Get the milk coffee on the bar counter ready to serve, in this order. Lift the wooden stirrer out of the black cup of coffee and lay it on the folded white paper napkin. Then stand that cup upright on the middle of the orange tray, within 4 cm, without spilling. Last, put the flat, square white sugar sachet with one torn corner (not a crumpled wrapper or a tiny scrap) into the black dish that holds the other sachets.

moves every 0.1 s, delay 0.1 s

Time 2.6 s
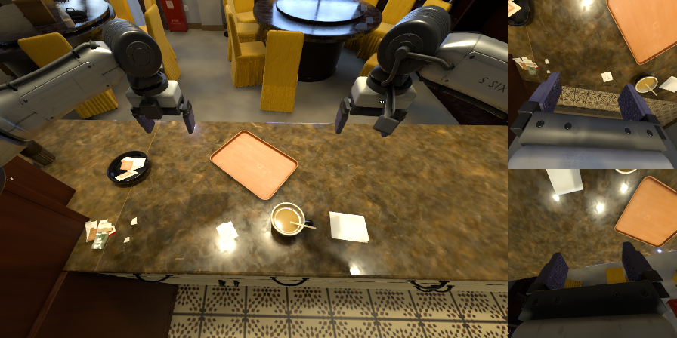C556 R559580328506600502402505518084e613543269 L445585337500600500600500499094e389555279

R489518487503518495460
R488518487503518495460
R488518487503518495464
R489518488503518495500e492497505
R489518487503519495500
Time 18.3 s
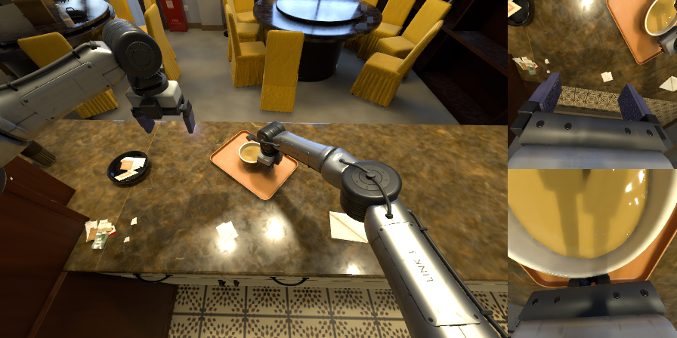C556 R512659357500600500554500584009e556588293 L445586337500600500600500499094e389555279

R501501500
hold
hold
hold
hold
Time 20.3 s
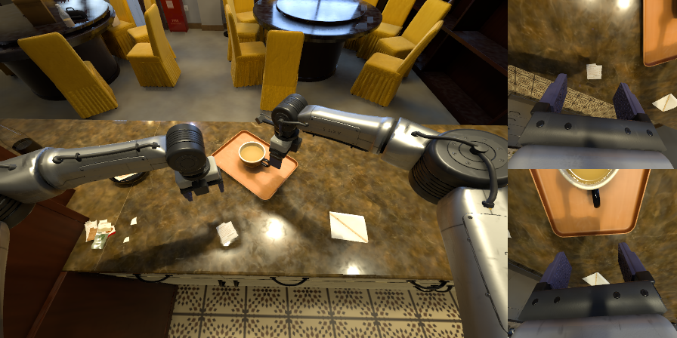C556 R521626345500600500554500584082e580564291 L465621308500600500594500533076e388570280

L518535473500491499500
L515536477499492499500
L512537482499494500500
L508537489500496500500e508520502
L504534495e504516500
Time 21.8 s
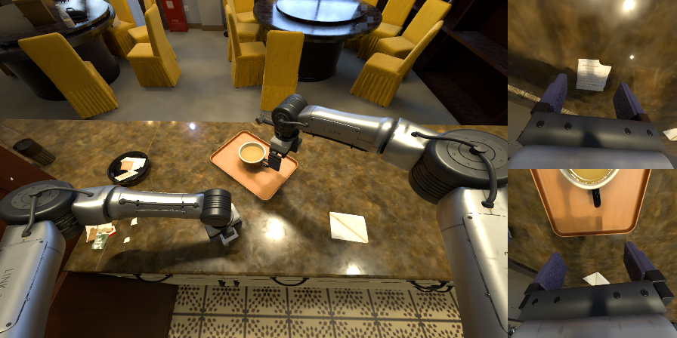C556 R521627345500600500554500584094e580565291 L475657293500600500587500549076e396591282

L500517500
L500511500
L500505501
hold
hold
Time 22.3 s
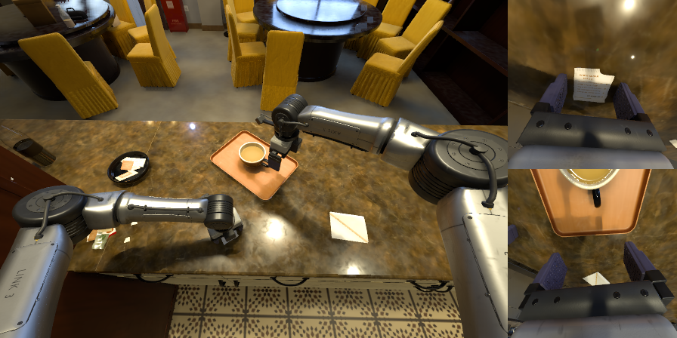C556 R521627345500600500554500584094e580565291 L475663293500600500587500548076e397595282

hold
L500503501
L500502501500500500460
hold
hold
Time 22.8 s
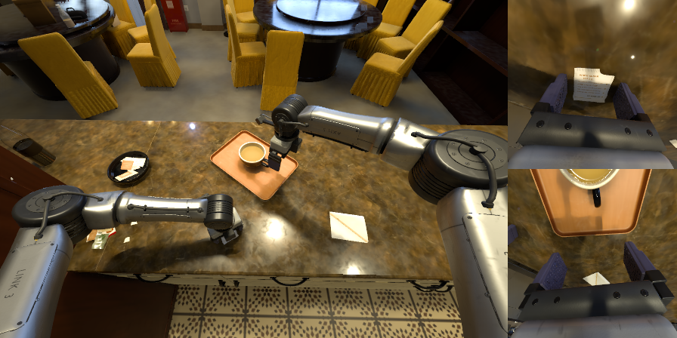C556 R521627345500600500554500584094e580565291 L475663293500600500587500548076e397595282

hold
hold
hold
hold
hold
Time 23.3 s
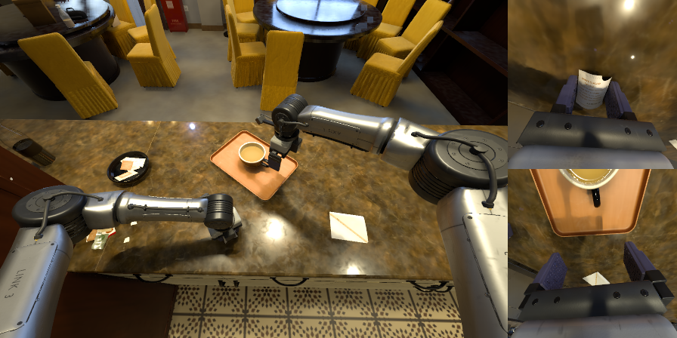C556 R521627345500600500554500584094e580565291 L475663293500600500588500548043e397595282

hold
hold
L501501499
L501496499
L500489499
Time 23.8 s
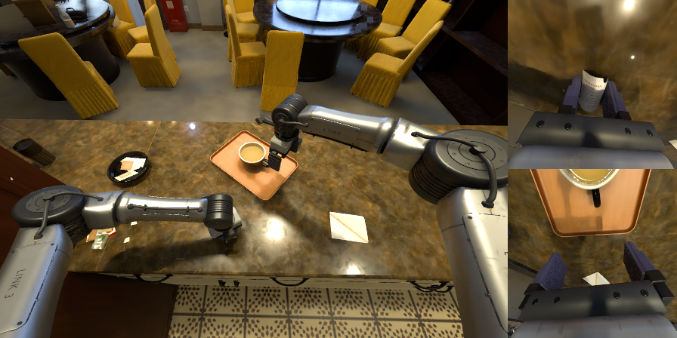C556 R521627345500600500554500584094e580565291 L475663293500600500587500548036e397595282

L500479500e498485503
L500473500
R500500500 L500476500
L500483500
L500491500
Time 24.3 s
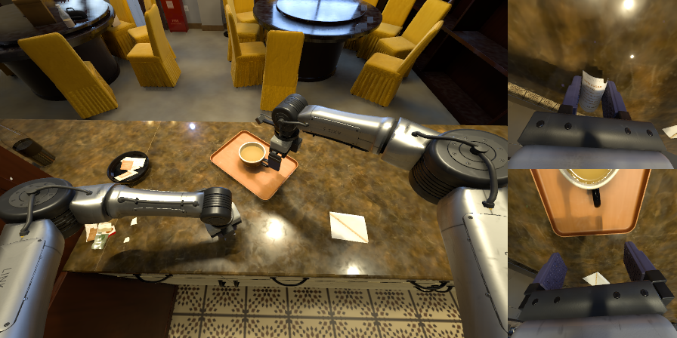C556 R521626345500600500554500584094e580564291 L475653293500600500588500548036e396588283

hold
hold
hold
L496500507500498500500
L490499515500496501500
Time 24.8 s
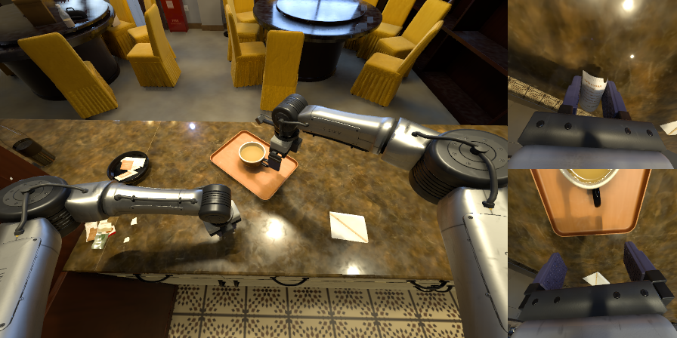C556 R521626345500600500554500584094e580564291 L475650293500600500587500548036e396587283

L481498526501493501500
L474498535501490502500
L470497541501489502500
L470497543502489502500e491491496
L469497543502488502500
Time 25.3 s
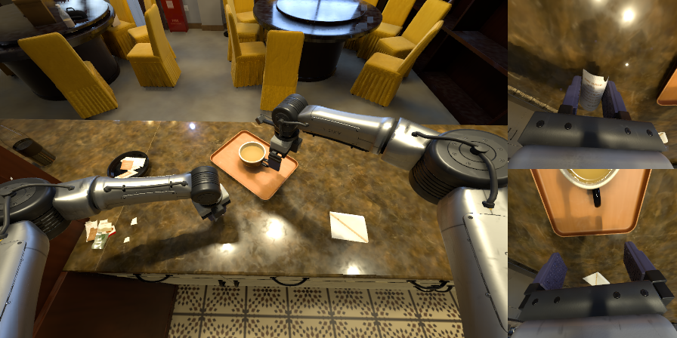C556 R521626345500600500554500584094e580564291 L465650308498600501580502560036e391585280

L469497542502488502500
L468497541502488503500
L467497541501488503500
L465497539501488502500
L463497536502488502500e500495501
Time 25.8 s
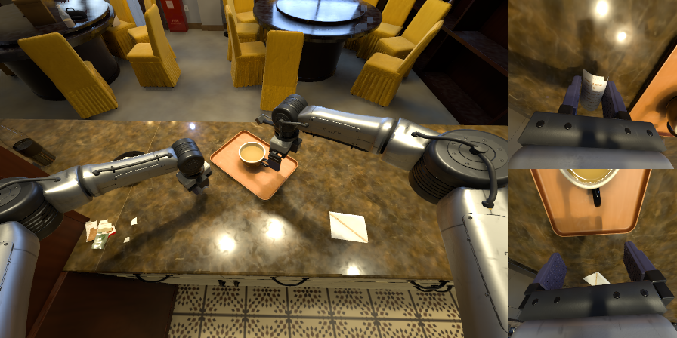C556 R521627345500600500554500584094e580565291 L447648331493600502564503577036e389583280

L459498533502487503500
L457498531502487503500
L455499526502487503500
L453499522502487503500
L450499518502487503500
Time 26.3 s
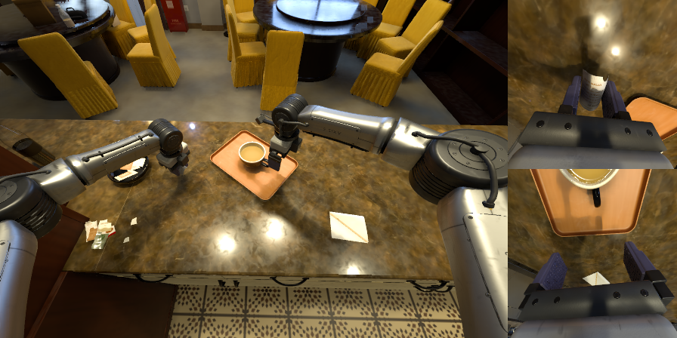C556 R521626345500600500554500584094e580564291 L425647348488599502544503590036e389582280

L449499514502488502500e494498497
L448500509502488502500e492497496
L448500505502488503500e491499495
L448500503501488503500e493501495
L448500503501488502500e495502495
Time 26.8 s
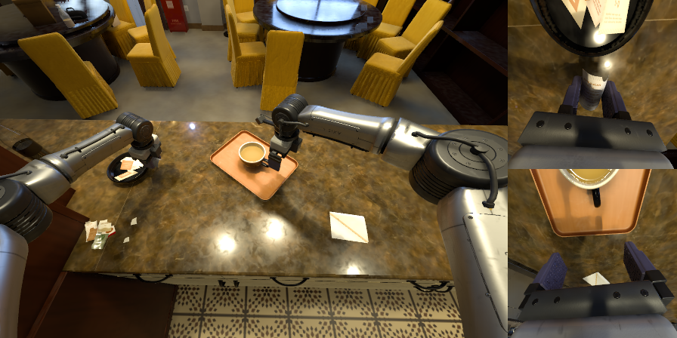C556 R521626345500600500554500584094e580565291 L397646355483599502522502598036e385582277

L449502503501489502500e499503499
L453505502501490502500
L467513502501493502500
L481522502501496502500
L493523501501498501500
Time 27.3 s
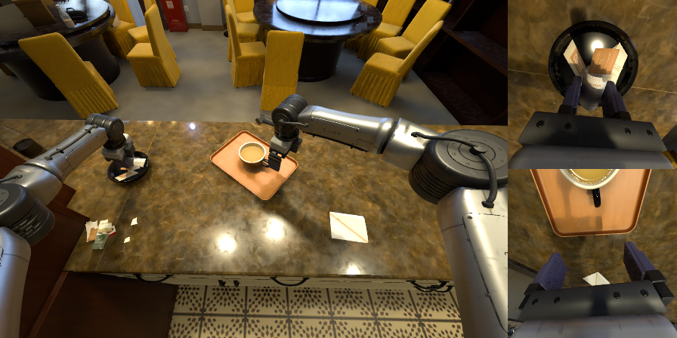C556 R521627345500600500554500584094e580565291 L372649356480598500502501600036e386585277

L498518500
L500510500
hold
hold
hold
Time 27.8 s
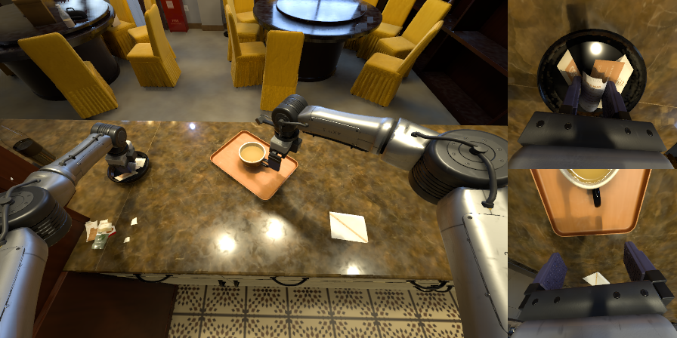C556 R521627345500600500554500584094e580565291 L370657356479598500501500600036e389590278

L500500500500500500530
hold
hold
hold
hold
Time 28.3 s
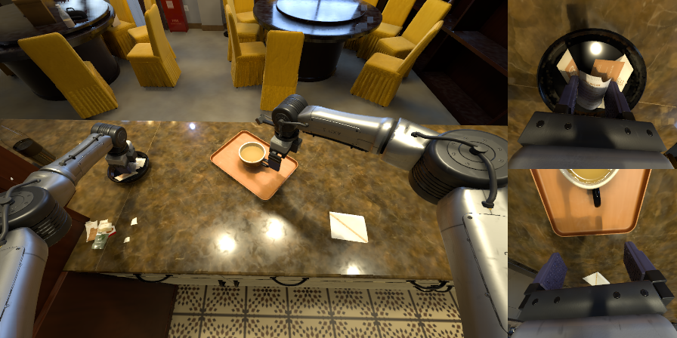C556 R521627345500600500554500584094e580565291 L370657356479598500501500600048e389590278

hold
L500498500
L500491500
L501482501
L510471503
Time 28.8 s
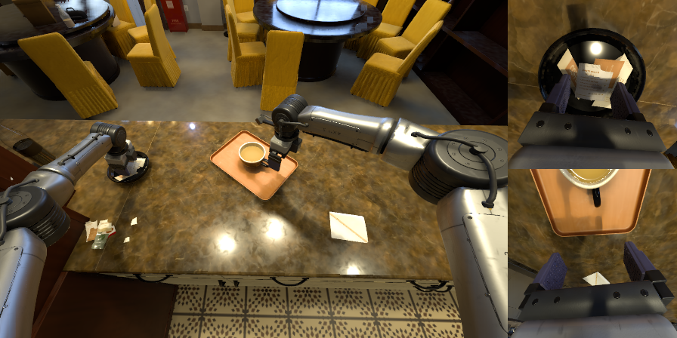C556 R521627345500600500554500584094e580565291 L371656356479598500501500600066e388589278

L522463505
L534467507e501480503
L541476508e509484508
L535484507
L523490505
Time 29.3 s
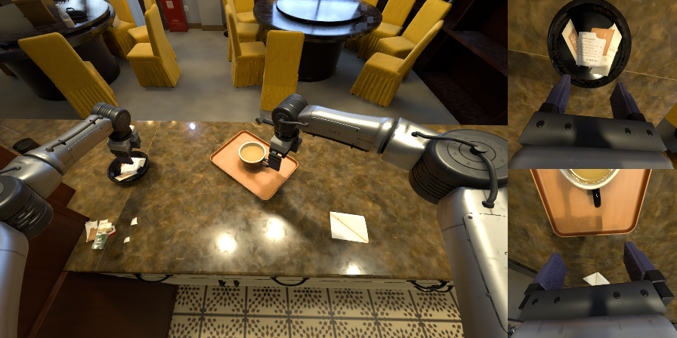C556 R521626345500600500554500584094e580564291 L384640359479598501501500600066e387579279

L511496502
hold
hold
hold
hold
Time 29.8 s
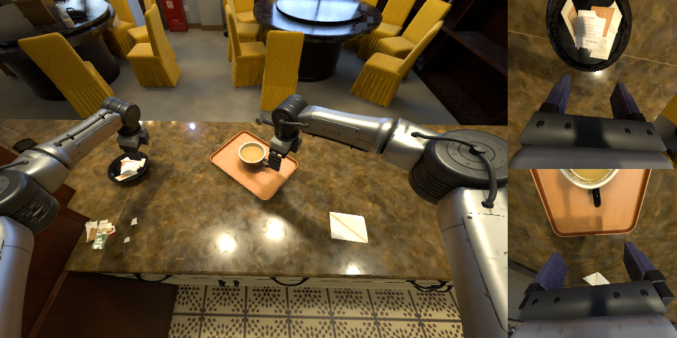C556 R521627345500600500554500584094e580565291 L390637361479598500501500600066e390579280

hold
hold
hold
hold
hold
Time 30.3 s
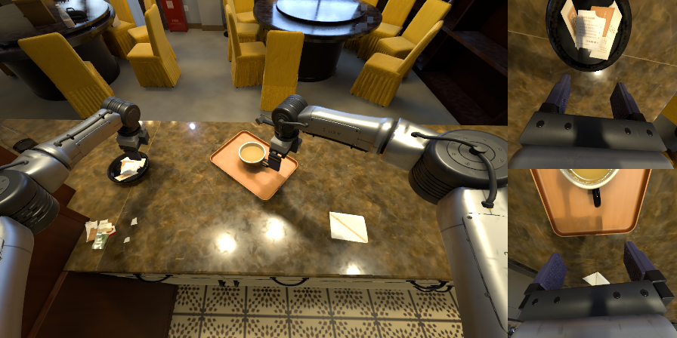C556 R521627345500600500554500584094e580565291 L390637361479598500501500600066e390579280

hold
hold
hold
hold
hold
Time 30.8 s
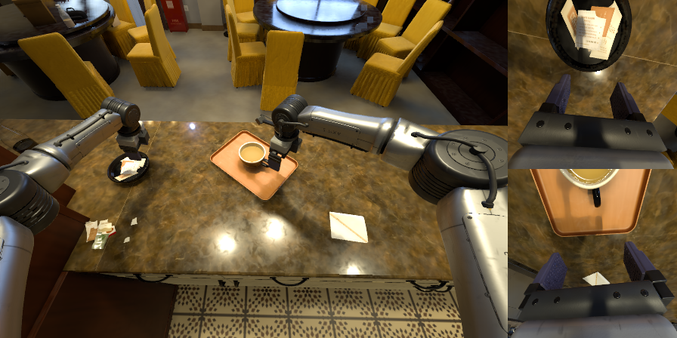C556 R521627345500600500554500584094e580565291 L390637361479598500501500600066e390579280

hold
hold
hold
hold
hold
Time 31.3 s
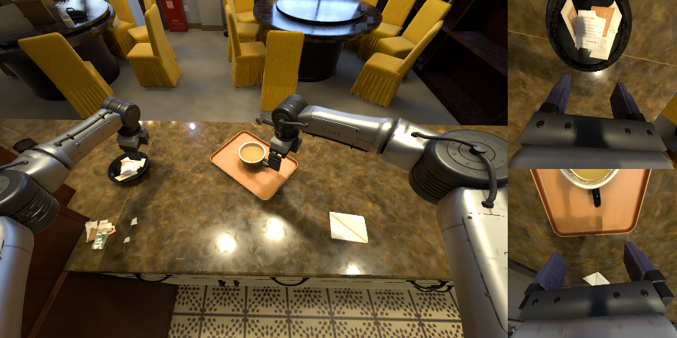C556 R521627345500600500554500584094e580565291 L390637361479598500501500600066e390579280

done
